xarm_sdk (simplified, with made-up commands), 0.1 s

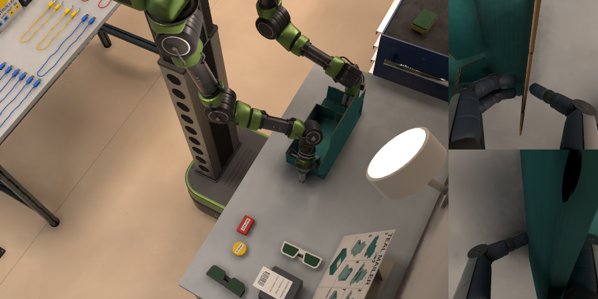R 451 -120 2, 9 11 -99, 2 99 11, 4, tips 0 1 127, 12 22 129, -12 22 129. L 466 227 43, 5 -11 -99, 3 99 -11, 17, tips 0 18 129, 12 -17 130, -12 -17 131. Base. Camera 821 -953 1832, -34 37 -86, 85 51 -12
right.set_servo_cartesian([450.7, -119.7, 2.1, 173.7, 5.1, 178.4])
right.set_gripper_position(27)
right.move_thumb(0.0, 0.8, 126.9)
right.move_index(11.5, 21.7, 129.4)
right.move_middle(-11.5, 22.0, 129.4)
left.set_servo_cartesian([466.2, 227.4, 42.6, -173.5, 2.8, 178.9])
left.set_gripper_position(117)
left.move_thumb(0.0, 17.8, 129.1)
left.move_index(11.5, -16.7, 130.5)
left.move_middle(-11.5, -16.7, 130.9)
base.move(0.0, 0.0, 0.0)

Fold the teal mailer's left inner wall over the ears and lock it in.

right.set_servo_cartesian([449.9, -119.3, -2.4, 174.0, 4.9, 178.4])
right.set_gripper_position(0)
right.move_thumb(0.0, 5.9, 124.7)
right.move_index(11.5, 15.9, 127.6)
right.move_middle(-11.5, 16.9, 128.3)
left.set_servo_cartesian([466.7, 226.9, 33.7, -173.5, 2.9, 178.8])
left.set_gripper_position(58)
left.move_thumb(0.0, 12.8, 129.1)
left.move_index(11.5, -11.7, 130.5)
left.move_middle(-11.5, -11.7, 130.9)
base.move(0.0, 0.1, 0.0)
